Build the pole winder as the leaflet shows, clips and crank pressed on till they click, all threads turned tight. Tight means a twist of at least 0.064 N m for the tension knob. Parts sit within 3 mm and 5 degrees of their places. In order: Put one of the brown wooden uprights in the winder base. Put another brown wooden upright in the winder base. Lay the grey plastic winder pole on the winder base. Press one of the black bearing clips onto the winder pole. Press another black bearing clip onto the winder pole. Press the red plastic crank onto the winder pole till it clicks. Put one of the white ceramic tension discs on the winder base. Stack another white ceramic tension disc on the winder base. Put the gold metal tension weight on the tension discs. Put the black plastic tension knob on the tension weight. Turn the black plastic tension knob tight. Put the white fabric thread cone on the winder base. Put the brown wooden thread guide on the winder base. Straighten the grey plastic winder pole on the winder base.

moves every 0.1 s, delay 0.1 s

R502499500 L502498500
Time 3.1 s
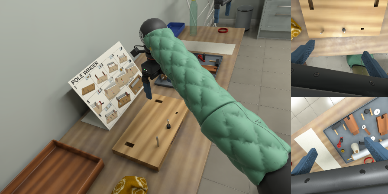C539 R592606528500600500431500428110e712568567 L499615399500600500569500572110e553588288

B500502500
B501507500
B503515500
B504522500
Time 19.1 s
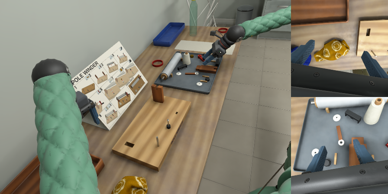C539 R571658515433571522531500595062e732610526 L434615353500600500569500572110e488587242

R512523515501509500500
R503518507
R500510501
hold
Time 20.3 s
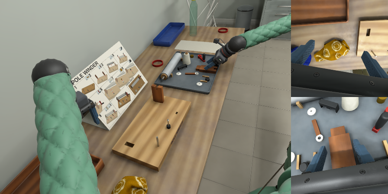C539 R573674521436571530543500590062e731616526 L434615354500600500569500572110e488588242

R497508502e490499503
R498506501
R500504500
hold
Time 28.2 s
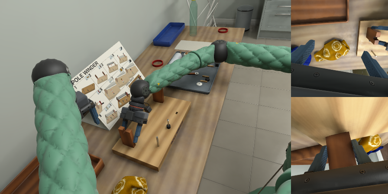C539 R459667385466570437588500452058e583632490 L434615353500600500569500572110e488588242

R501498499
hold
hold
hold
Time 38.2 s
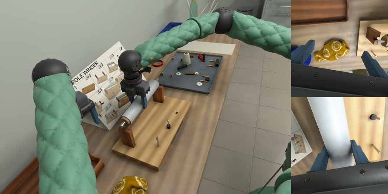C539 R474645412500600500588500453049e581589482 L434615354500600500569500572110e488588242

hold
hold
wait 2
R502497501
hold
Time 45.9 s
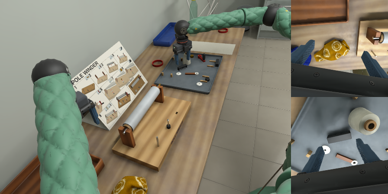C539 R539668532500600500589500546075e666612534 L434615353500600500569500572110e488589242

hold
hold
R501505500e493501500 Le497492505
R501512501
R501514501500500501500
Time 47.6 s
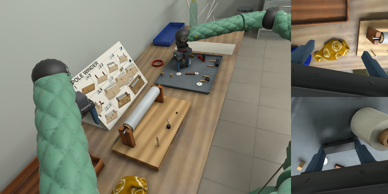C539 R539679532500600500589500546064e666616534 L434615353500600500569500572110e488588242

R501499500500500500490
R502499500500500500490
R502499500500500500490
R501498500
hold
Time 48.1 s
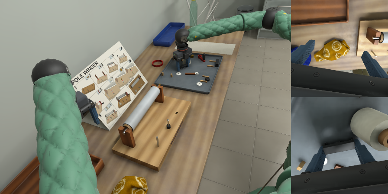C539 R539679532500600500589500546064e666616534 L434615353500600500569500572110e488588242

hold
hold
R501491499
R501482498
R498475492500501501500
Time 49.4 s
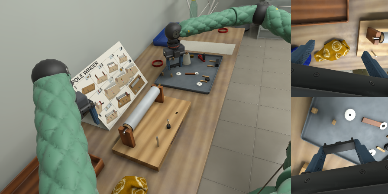C539 R520656498500600500597500525064e643604528 L434615353500600500569500572110e488588242

R475477449500510501500e457486482
R474477448500510500500
R473477446500510500500
R473480446500510500500
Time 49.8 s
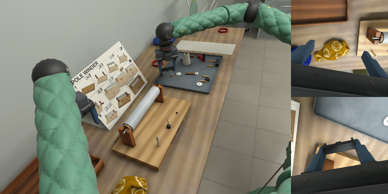C539 R508647475500600500600500510064e626597520 L434615353500600500569500572110e488588242

R474482447499510501500
R474485447499510501500
R474487447500510500500
R474490445500510500500
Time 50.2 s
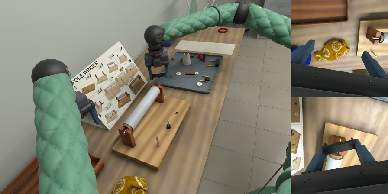C539 R497641455500600500600500496064e613593513 L434615353500600500569500572110e488587242

R472492443500510501500
R473494445500510501500
R473495445500510500500
R473497445500510500500
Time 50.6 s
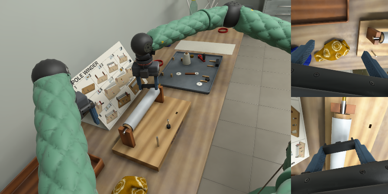C539 R483639428500600500598500479064e591589494 L434615353500600500569500572110e488587242

R472497444500510501500
R472497444500510501500
R474497446500510501500
R474497445500510501500
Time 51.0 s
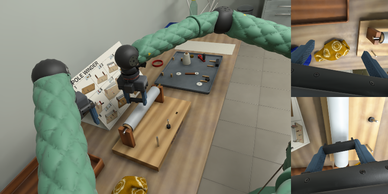C539 R470638405500600500594500465064e575587475 L434615353500600500569500572110e488587242

R474498447500510501500
R478504456500508501500
R485511468499506501500
R492515483
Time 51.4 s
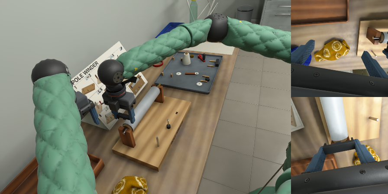C539 R460640387500600501589500454064e566587460 L434615353500600500569500572110e488587242

R498515494
R501509500
hold
hold
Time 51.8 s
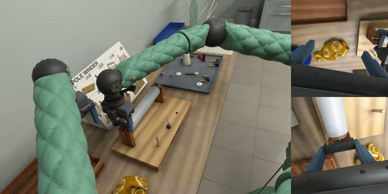C539 R458645384499600500588500453064e564591457 L434615354500600500569500572110e488587242

hold
hold
R502500500
R502502500
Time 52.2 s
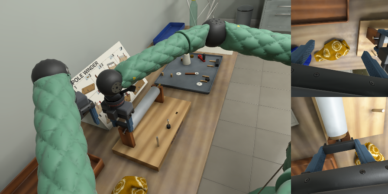C539 R458645384499600500588500453064e564591456 L434615353500600500569500572110e488587242

R502503499
R502503499
R501504500
R501504500
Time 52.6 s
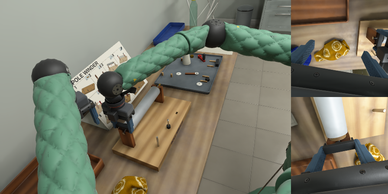C539 R458648384499600500588500453064e564592457 L434615353500600500569500572110e488587242

R502503500
R502503500
R502503500
R502504500
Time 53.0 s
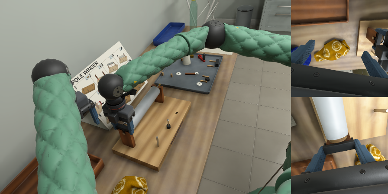C539 R459650383499600500588500453064e563593457 L434615353500600500569500572110e488587242

R501504500
R501504500
R501506500
R501507500
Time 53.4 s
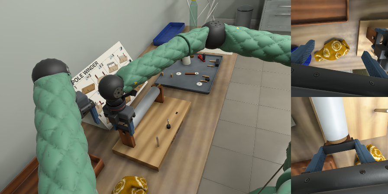C539 R459650383499600500588501453064e563593457 L434615353500600500569500572110e488587242

R501508500
R501509500
R502510500
R502510500
hold
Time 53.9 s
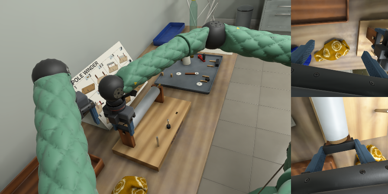C539 R458651383499600500588501453064e563593456 L434615353500600500569500572110e488587243

hold
R502506500
R502502500
R502499500
R502496500
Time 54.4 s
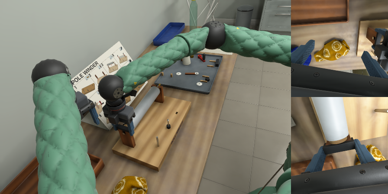C539 R458651383500600500588500453064e563593456 L433616353500600500569500572110e488587243

hold
hold
hold
hold
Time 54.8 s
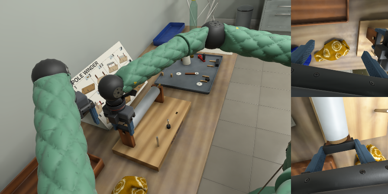C539 R459650384499600500588500453064e563593457 L434615353500600500569500572110e488587242

hold
hold
R501499500500501500500
R501500500500501500529
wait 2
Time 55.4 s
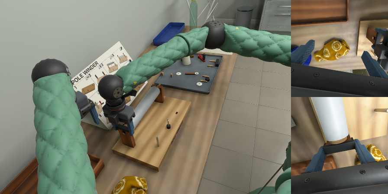C539 R458651384500600500588500452074e563593457 L434615353500600500569500572110e488587242

hold
hold
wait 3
R502490500
R503481501500499500500
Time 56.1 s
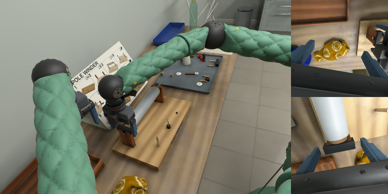C539 R458650384500600500588500452093e563592457 L434615353500600500569500572110e488587242

R509473508500497500500
R517471518500495500500
R528480532500491500500
R537492541500487500497
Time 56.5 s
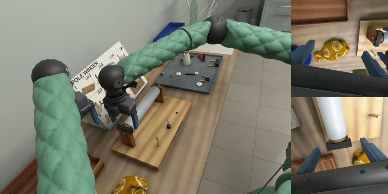C539 R463640389499600500590500457093e569587465 L434615353500600500569500572110e488587243

R542499547500485500500
R542500547500485500500
R542500547500485499500
R542499547500485499500
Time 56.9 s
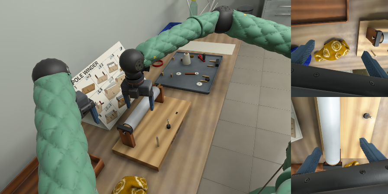C539 R481639409498600500598501478090e585587487 L434615354500600500569500572110e488587242

R543499547500485499500
R543499548500484499500
R543500548500484499500
R543500548500485499500
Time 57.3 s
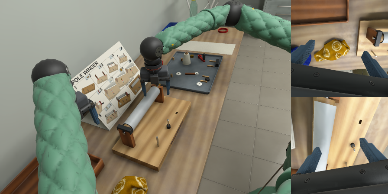C539 R499640429499600500600501501090e604590506 L434615353500600500569500572110e488587242

R543500548500485500500
R543501548500485500497
R543502548500485499500
R543503548501484499500
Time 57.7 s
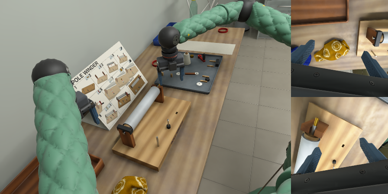C539 R517640449499600499597501523087e626594520 L434615353500600500569500572110e488587242

R543504548501484500500
R543505548500485500500
R542505547500485499500
R541506547500485499500
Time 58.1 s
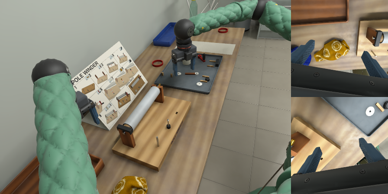C539 R535643470499600500589501545087e650599529 L434615353500600500569500572110e488587242

R541508546500485500500e551512513
R542509546500485500500e551510510
R542508547501485500500
R541508547501486500500
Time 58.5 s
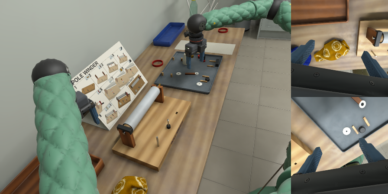C539 R553647490499600500576501565087e675604534 L434615353500600500569500572110e488588242

R542508547500485499500
R543509548500485499500
R541509546500485500500e547510499
R541509546500485500500e545509497
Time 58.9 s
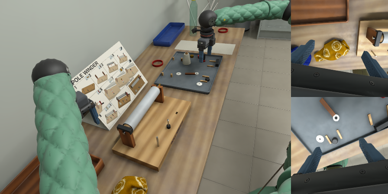C539 R571651510500600500560500580087e697609534 L434615353500600500569500572110e488587242

R542508547501485500500e543509495
R541511545501486500497e539511494
R533517537500488500500e529510494
R526526529500491500500 Le498498505
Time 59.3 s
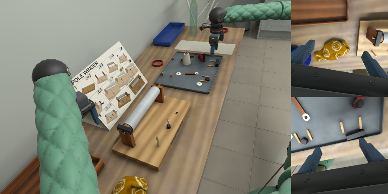C539 R588656529500600500541500591087e716612531 L434615353500600500569500572110e488588242

R514526516500495500500
R505517505501498500500
R503512500
hold
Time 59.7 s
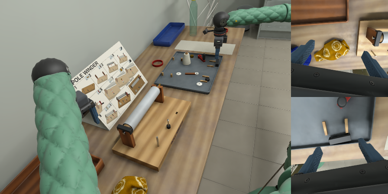C539 R593666535500600500535500594084e720615530 L434615354500600500569500572110e488588242

R501499500
hold
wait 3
R500499500
hold
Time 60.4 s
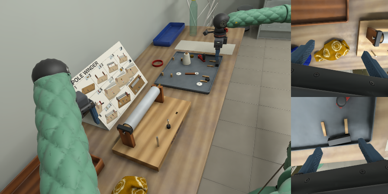C539 R593666535500600500535500594084e720615530 L434615353500600500569500572110e488588242

hold
hold
R502506499
R501512499
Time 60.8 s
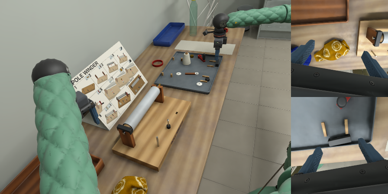C539 R593667535500600500535500594084e720615530 L434615353500600500569500572110e488588242

R501515499499500500500
R501514500
R501513500
R501512500
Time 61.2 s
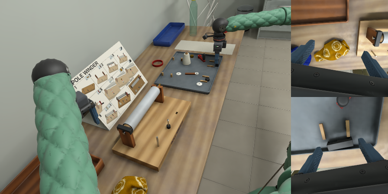C539 R593674535500600499535501594084e720618530 L434615353500600500569500572110e488588242

R501510500
R501507500
R501504499
hold
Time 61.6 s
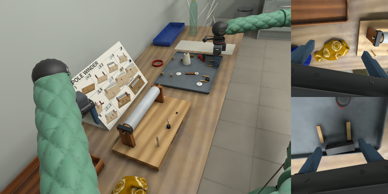C539 R593677535500600499535501594084e720619530 L434615353500600500569500572110e488588242

hold
R501498500500500500460
R501498500500500500460
R501499500500500500460
R502499500500500501460
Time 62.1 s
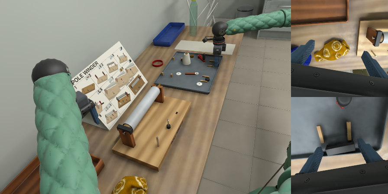C539 R593677535500600500535500594064e720619530 L434615353500600500569500572110e488588242

R502499500500500501490
R501499500500500500490
R501499500500500500490
hold
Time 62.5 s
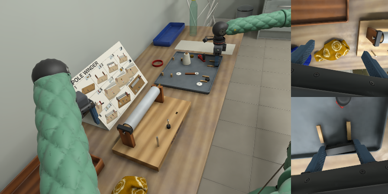C539 R593677535500600500535500594064e720619530 L434615353500600500569500572110e488588242

hold
hold
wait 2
R501491500
R499483498500499500500
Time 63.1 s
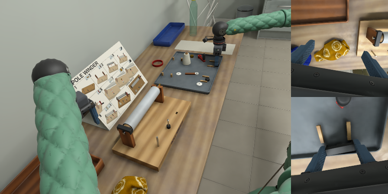C539 R593676535500600500535501594064e720619530 L434615353500600500569500572110e488588242

R493476493500496500500
R486474486500493500500
R474477476500489500500
R464482467500485500500
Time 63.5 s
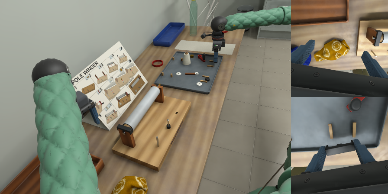C539 R586667529499600499525501597064e713616532 L434615353500600500569500572110e488588242

R457484462500482500500e445492508
R455484460500481500500
R455483459500481500500
R456483458500481500500
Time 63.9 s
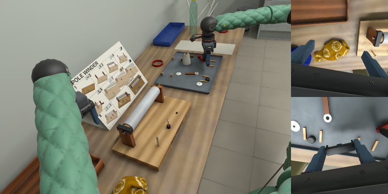C539 R567660513500600500498500600064e691613535 L433615353500600500569500572110e488588242

R456483459500480501500e440493499
R456483460500480501500e440490496
R455483459499481501500
R455484459499481500500
